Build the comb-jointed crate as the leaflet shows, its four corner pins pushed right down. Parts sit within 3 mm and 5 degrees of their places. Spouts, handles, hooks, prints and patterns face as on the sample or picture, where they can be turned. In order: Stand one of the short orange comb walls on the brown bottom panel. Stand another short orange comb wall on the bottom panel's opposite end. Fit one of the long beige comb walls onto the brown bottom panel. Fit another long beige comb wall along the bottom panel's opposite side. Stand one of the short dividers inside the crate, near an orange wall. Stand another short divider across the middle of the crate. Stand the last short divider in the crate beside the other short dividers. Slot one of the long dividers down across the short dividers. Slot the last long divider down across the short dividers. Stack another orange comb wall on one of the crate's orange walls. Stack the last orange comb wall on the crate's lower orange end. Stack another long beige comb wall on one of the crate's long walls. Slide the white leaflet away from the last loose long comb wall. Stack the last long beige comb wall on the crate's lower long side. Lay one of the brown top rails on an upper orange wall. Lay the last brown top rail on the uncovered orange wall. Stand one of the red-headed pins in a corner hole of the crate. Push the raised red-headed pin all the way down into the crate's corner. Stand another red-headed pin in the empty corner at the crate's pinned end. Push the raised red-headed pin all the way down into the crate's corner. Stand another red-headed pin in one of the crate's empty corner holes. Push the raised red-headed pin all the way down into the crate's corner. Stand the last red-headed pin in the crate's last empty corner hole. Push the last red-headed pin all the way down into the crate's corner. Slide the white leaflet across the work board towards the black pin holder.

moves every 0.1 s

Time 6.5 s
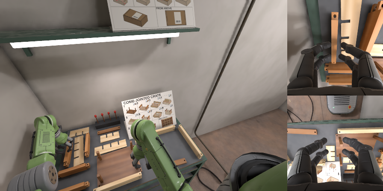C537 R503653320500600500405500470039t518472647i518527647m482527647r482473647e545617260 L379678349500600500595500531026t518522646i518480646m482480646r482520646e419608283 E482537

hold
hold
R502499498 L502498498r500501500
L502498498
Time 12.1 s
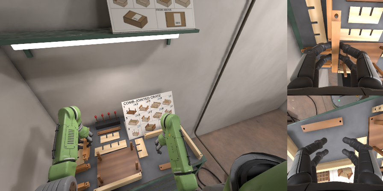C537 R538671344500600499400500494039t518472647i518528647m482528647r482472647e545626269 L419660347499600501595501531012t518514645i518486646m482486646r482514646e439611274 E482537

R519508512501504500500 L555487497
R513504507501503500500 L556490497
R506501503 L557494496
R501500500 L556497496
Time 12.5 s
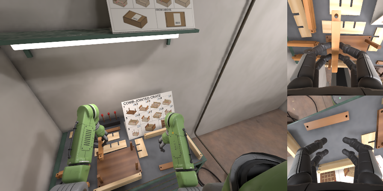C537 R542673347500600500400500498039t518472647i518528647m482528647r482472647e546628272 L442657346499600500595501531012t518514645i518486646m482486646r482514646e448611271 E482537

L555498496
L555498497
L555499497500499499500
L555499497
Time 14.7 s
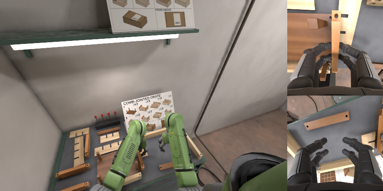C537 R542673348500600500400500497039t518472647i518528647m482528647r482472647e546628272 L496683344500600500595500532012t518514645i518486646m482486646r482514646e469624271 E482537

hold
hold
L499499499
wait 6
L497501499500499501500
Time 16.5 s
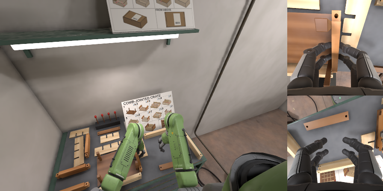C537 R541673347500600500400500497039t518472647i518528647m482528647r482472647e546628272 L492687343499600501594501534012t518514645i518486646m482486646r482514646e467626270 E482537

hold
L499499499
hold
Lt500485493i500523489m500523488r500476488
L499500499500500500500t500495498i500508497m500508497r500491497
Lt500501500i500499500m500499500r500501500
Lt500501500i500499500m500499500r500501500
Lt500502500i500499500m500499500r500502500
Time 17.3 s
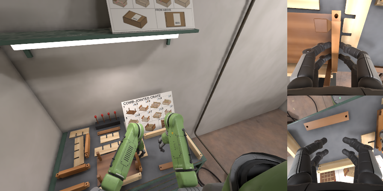C537 R541673347500600500400500497039t518472647i518528647m482528647r482472647e545628272 L492687343499600500594501533016t518516646i518484646m482484646r482516646e467626270 E482537

Lt500502500i500498500m500499500r500502500
Lt500502500m500498500
hold
Li500498500m500498500r500502500
Lt500501500i500498500m500498500r500502500
Li500498500m500498500r500502500
Lt500502500
Lt500501501r500501500
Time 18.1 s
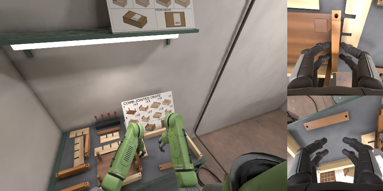C537 R541673347500600500400500497039t518472647i518528647m482528647r482472647e546628272 L492687343499600500594501533024t518520647i518480646m482480646r482520646e467626270 E482537

Lt500501501i500499500
hold
L500498499t500503500i500497500m500497500r500503500
L500493499
L499485499
L495475499
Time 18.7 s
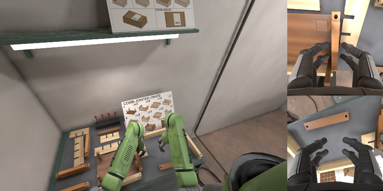C537 R541673347500600500400500497039t518472647i518528647m482528647r482472647e546628272 L492684343499600500594501533029t518523647i518477646m482477646r482523646e467625270 E482537

L489467500
L478462502
L466464505
L456474507
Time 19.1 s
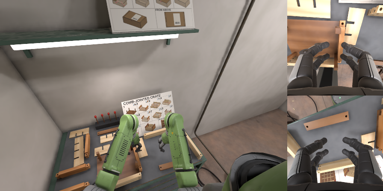C537 R541673347500600500400500497039t518472647i518528647m482528647r482472647e545628272 L484669345499600501594500533030t518523647i518477646m482477646r482523646e464620271 E482537

L450484508499501500500
L447493508
L447498508
L446501508
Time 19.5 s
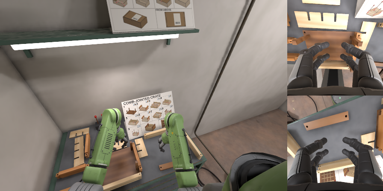C537 R542673347500600500400500497039t518472647i518528647m482528647r482472647e546628272 L462666349500600500595500533030t518523647i518477646m482477646r482523646e456617273 E482537

L446502508
L446504508
L447508508
L448511508
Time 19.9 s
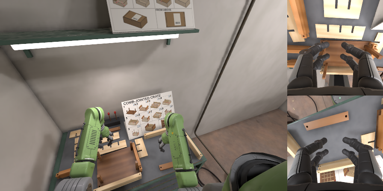C537 R542672347500600500400500497039t518472647i518528647m482528647r482472647e546628272 L440668353500600500595500533030t518523647i518477646m482477646r482523646e447615277 E482537

L448513508501501500500
L450516508
L451517507
L456515506
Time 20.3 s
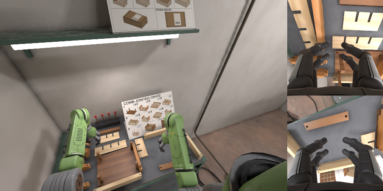C537 R542672347500600500400500497039t518472647i518528647m482528647r482472647e546628272 L418675357500600500595500532030t518523647i518477646m482477646r482523646e438614282 E482537

L462513506
L473509504
L483505502
L493502500
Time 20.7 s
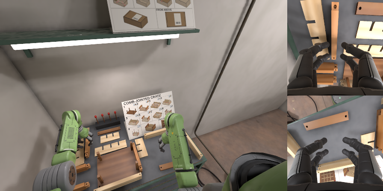C537 R542672347500600500400500497039t518472647i518528647m482528647r482472647e546628272 L406679359500600500595500532030t518523647i518477646m482477646r482523646e432612286 E482537

L499500499
hold
hold
hold
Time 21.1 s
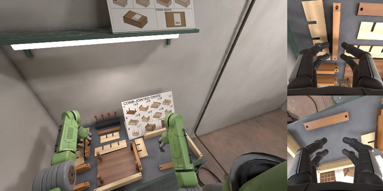C537 R542672347500600500400500497039t518472647i518528647m482528647r482472647e546628272 L405679359500600500595500532030t518523647i518477646m482477646r482523646e431612286 E482537

hold
L501499500
hold
L501499499
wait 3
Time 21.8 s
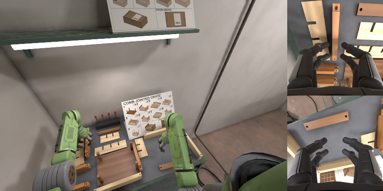C537 R542672347500600500400500497039t518472647i518528647m482528647r482472647e546628272 L406679360500600500595500532030t518523647i518477646m482477646r482523646e432612286 E482537

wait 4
L501505498
L500511498499501500500
L500517498
L500518499
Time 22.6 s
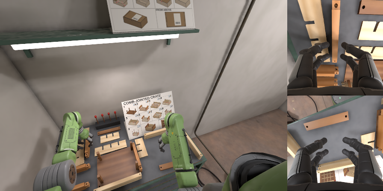C537 R542672347500600500400500497039t518472647i518528647m482528647r482472647e546628272 L406684360500600499595500531030t518523647i518477646m482477646r482523646e431613287 E482537

L500516498
L500510498
L500505498
hold
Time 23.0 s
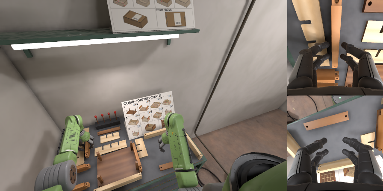C537 R542672347500600500400500497039t518472647i518528647m482528647r482472647e546628272 L406689359500600499595500531030t518523647i518477646m482477646r482523646e431614287 E482537

hold
Lt500497500i500502500m500502500r500498500
Lt500495500i500505500m500505500r500495500
Lt500495500
Lt500495500i500505500m500505500r500495500
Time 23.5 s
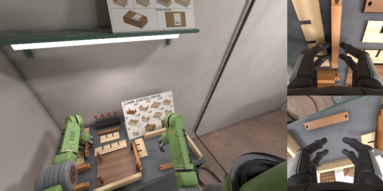C537 R542672347500600500400500497039t518472647i518528647m482528647r482472647e546628272 L405689359500600499595500531022t518519647i518481646m482481646r482519646e431614287 E482537

Lt500495500i500505500m500505500r500495500
Lt500495500i500505500m500505500r500495500
Lt500499500i500505500m500505500r500495500
Lt500495498i500506498m500506498r500494498
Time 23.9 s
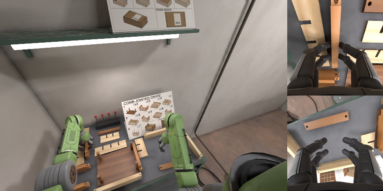C537 R542672347500600500400500497039t518472647i518528647m482528647r482472647e546628272 L406689359500600500595500531015t518515647i518484647m482484647r482516647e431614287 E482537

Lt500487494i500518492m500518492r500482492
Lt500479490i500528485m500528485r500471485
Lt500477489i500531483m500531483r500469483
Lt500478489
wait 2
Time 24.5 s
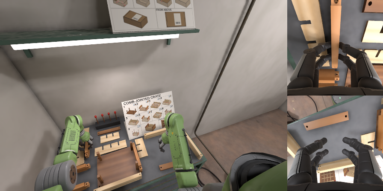C537 R542672347500600500400500497039t518472647i518528647m482528647r482472647e546628272 L406689359500600499595500531012t518513646i518486646m482486646r482514646e431614287 E482537

L501493498
L502486496
L505476492
L509470485
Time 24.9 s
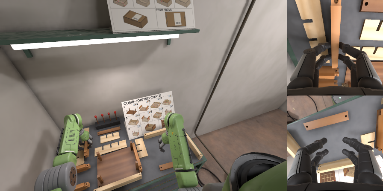C537 R542673347500600500400500497039t518472647i518528647m482528647r482472647e546628272 L407684358500600500595500531012t518513646i518486646m482486646r482514646e432614285 E482537

L515467476
L521467468
L525472462
L527479459
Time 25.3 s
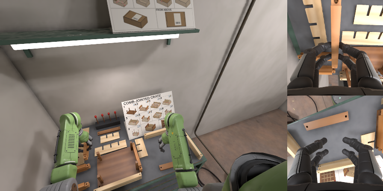C537 R542672347500600500400500497039t518472647i518528647m482528647r482472647e546628272 L414671346499600501595500531012t518513646i518486646m482486646r482514646e438617272 E482537

L529487457499499499500
L529492457
L530496456
L529499457
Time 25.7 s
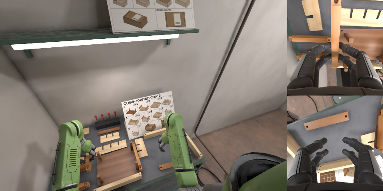C537 R542672347500600500400500497039t518472647i518528647m482528647r482472647e546628272 L426667328500600501595500532012t518513646i518486646m482486646r482514646e445621255 E482537

R500499499 L523509464
L516517473499499500500
L509519485
L504515494
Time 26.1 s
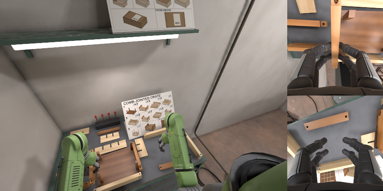C537 R541672348500600500400500497039t518472647i518528647m482528647r482472647e546628273 L433671318500600500595500533012t518513646i518486646m482486646r482514646e449625243 E482537

L501509499
hold
hold
hold
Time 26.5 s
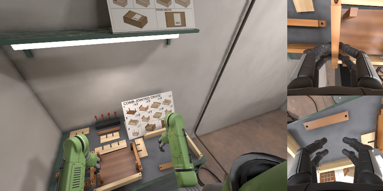C537 R542672347500600500400500497039t518472647i518528647m482528647r482472647e546628272 L434675317500600500595500533012t518513646i518486646m482486646r482514646e449626242 E482537

L500499498
hold
L499500499
L499500499
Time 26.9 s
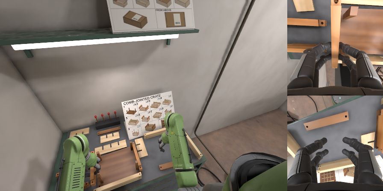C537 R542672348500600500400500497039t518472647i518528647m482528647r482472647e546628273 L434675317500600500595500533012t518513646i518486646m482486646r482514646e449626243 E482537

hold
hold
hold
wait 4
L504502500
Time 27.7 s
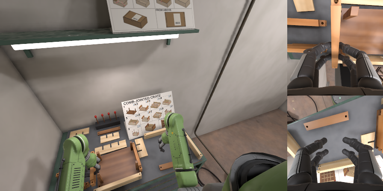C537 R542672348500600500400500497039t518472647i518528647m482528647r482472647e546628273 L433675317500600500595500533012t518513646i518486646m482486646r482514646e449626243 E482537

L507506501501501500500
L506510501
L504514501
L503516500
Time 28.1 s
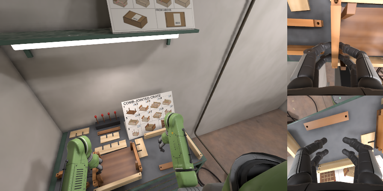C537 R542672348500600500400500497039t518472647i518528647m482528647r482472647e546628273 L436679318500600500595500532012t518513646i518486646m482486646r482514646e450628242 E482537

L502515500
L502512500
L502510499
L501507499
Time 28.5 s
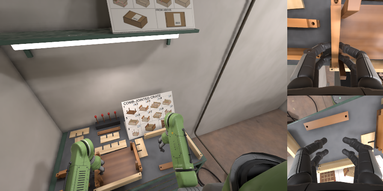C537 R542672348500600500400500497039t518472647i518528647m482528647r482472647e546628272 L437685318500600500595500532012t518513646i518486646m482486646r482514646e450630242 E482537

L501504499
L501503499
L500502499
L500501499
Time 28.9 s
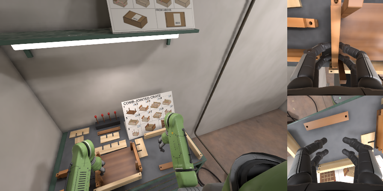C537 R542672348500600500400500497039t518472647i518528647m482528647r482472647e546628273 L437687318500600500595500532012t518513646i518486646m482486646r482514646e450631242 E482537

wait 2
L500500499t500489495i500516493m500516493r500484493
Lt500499500i500501500m500501500r500499500
Lt500501500i500499500m500499500r500501500
Lt500501500i500499500m500499500r500501500
Lt500502500i500499500m500499500r500501500
Lt500502500i500498500m500498500r500502500
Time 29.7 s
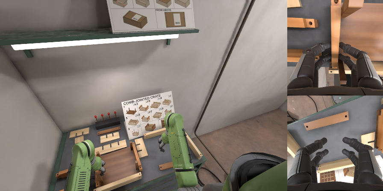C537 R542672348500600500400500497039t518472647i518528647m482528647r482472647e546628273 L437687318500600501595500532017t518516647i518483647m482483647r482516647e450631242 E482537

Lt500504499i500496499m500497499r500504499
Lt500502500i500498500r500503500
Lt500502500i500498500m500498500
Lr500501500
Lt500501500r500501500
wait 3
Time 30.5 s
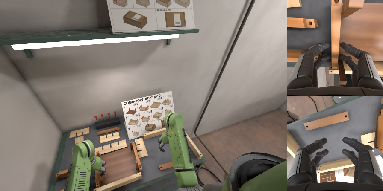C537 R542672348500600500400500497039t518472647i518528647m482528647r482472647e546628273 L437687318500600501595500532024t518520646i518480646m482480646r482520646e450631242 E482537

E509506
E532523
E561545
E582561
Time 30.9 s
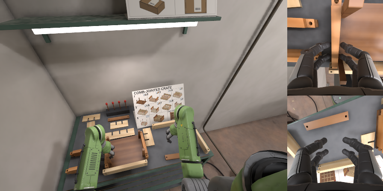C543 R558670342500600500401500512039t518472647i518528647m482528647r482472647e551626267 L451685328500600501598500517024t518520646i518480646m482480646r482520646e452629251 E490543

E584562
E562546
hold
hold
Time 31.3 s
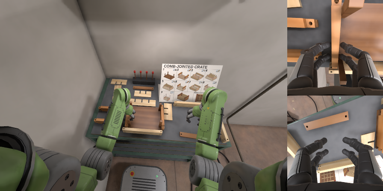C554 R584667327500600500407500537039t518472647i518528647m482528647r482472647e559622257 L477682341500600501600500492024t518520646i518480646m482480646r482520646e459626266 E505554

hold
hold
hold
hold
L500493499t500502500i500498500m500498500r500502500
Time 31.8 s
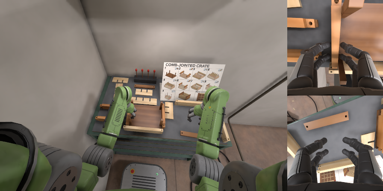C554 R585667327500600500407500538039t518472647i518528647m482528647r482472647e559622256 L478682342500600501600500491024t518520646i518480646m482480646r482520646e459626266 E506554

L500484499t500503500i500497500m500497500r500503500
L500471499
L500461498500499500500
L503457496500495501500
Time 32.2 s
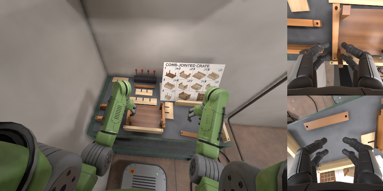C554 R585667327500600500407500538039t518472647i518528647m482528647r482472647e559622256 L478668341500600501600500493030t518523646i518477646m482477646r482523646e459622267 E506554

L507460494499490500500
L511474491499485500500
L513489489499482500500
L513498489500481500500
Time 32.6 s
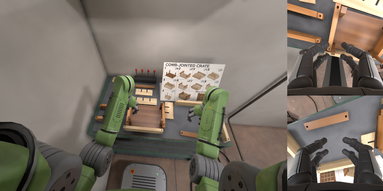C554 R585667327500600500407500538039t518472647i518528647m482528647r482472647e559622256 L483659338500600501599500515030t518523646i518477646m482477646r482523646e460618267 E506554

L513500489500480500500
L513501488499480500500
L513501488500480500500e501502496
L513501488500481500500e501500495
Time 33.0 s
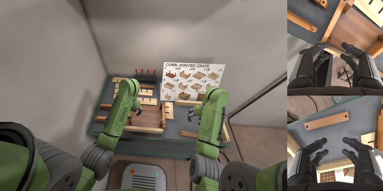C554 R585667327500600500407500538039t518472647i518528647m482528647r482472647e559622256 L488660333499600501590500543030t518523646i518477646m482477646r482523646e461619265 E506554

L514501488500481500500e501501496
L514503488500480500500e501503496
L513505488500480499500e500502496
L513507489500481499500
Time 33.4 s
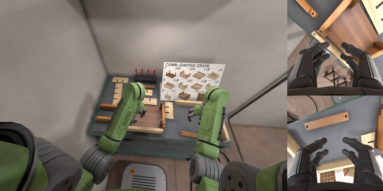C554 R585667327500600500407500538039t518472647i518528647m482528647r482472647e559622256 L494661329499600500574500567030t518523646i518477646m482477646r482523646e461620263 E506554

L513509489500481500500
L514511488500480500500
L513511488500480499500
L513512489500480499500
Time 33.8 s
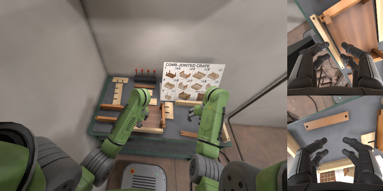C554 R585667327500600500407500538039t518472647i518528647m482528647r482472647e559622256 L500666324500600500552500586030t518523646i518477646m482477646r482523646e461624261 E506554

L513512488500481500500
L514512488500481500500
L513512488500480500500
L512510490500482499500
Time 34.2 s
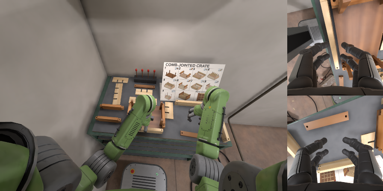C554 R585667327500600500407500538039t518472647i518528647m482528647r482472647e559622256 L506671319499600500525500597030t518523646i518477646m482477646r482523646e461629260 E506554

L510509491500485499500
L507507493500489500500
L504505494500492500500
hold
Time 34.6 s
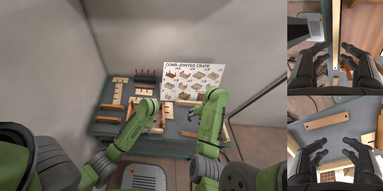C554 R585667327500600500407500538039t518472647i518528647m482528647r482472647e559622256 L509674317499600500510500599030t518523646i518477646m482477646r482523646e462632260 E506554

hold
hold
hold
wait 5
L501505500
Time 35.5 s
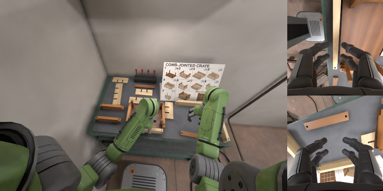C554 R585667327500600500407500538039t518472647i518528647m482528647r482472647e559622256 L509674317500600500511500599030t518523646i518477646m482477646r482523646e462632259 E506554

L501511500
L501517500
L501518500
L500515499
